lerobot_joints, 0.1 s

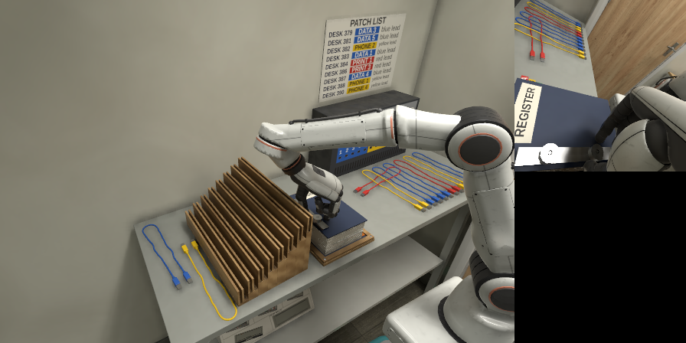R joints -40 20 87 -67 139 104, 446 231 116, -1 0 -100, -46 -89 1, 18, tips 22 39 176, 22 94 178, 9 61 103, -14 57 90, -30 55 84. Torso joints 345. Base. Camera -99 695 705, 76 -37 -53, -45 -89 -1
{"j1.pos": -39.7, "j2.pos": 19.6, "j3.pos": 86.7, "j4.pos": -67.2, "j5.pos": 139.2, "j6.pos": 103.6, "grip.pos": 13, "thumb_x.pos": 22.1, "thumb_y.pos": 38.7, "thumb_z.pos": 176.1, "index_x.pos": 21.9, "index_y.pos": 94.4, "index_z.pos": 178.0, "middle_x.pos": 9.0, "middle_y.pos": 61.1, "middle_z.pos": 103.1, "ring_x.pos": -14.0, "ring_y.pos": 57.5, "ring_z.pos": 90.4, "little_x.pos": -30.4, "little_y.pos": 55.3, "little_z.pos": 83.9, "t1.pos": 344.5, "forward.pos": 0.0, "left.pos": 0.0, "turn_left.pos": 0.0}

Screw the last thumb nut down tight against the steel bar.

{"j1.pos": -39.8, "j2.pos": 19.2, "j3.pos": 87.1, "j4.pos": -66.9, "j5.pos": 138.4, "j6.pos": 103.5, "grip.pos": 13, "thumb_x.pos": 22.7, "thumb_y.pos": 38.3, "thumb_z.pos": 176.1, "index_x.pos": 21.7, "index_y.pos": 93.6, "index_z.pos": 177.9, "middle_x.pos": 8.9, "middle_y.pos": 61.7, "middle_z.pos": 104.8, "ring_x.pos": -14.0, "ring_y.pos": 57.5, "ring_z.pos": 93.4, "little_x.pos": -30.1, "little_y.pos": 55.5, "little_z.pos": 83.6, "t1.pos": 344.6, "forward.pos": 0.0, "left.pos": -0.1, "turn_left.pos": 0.0}
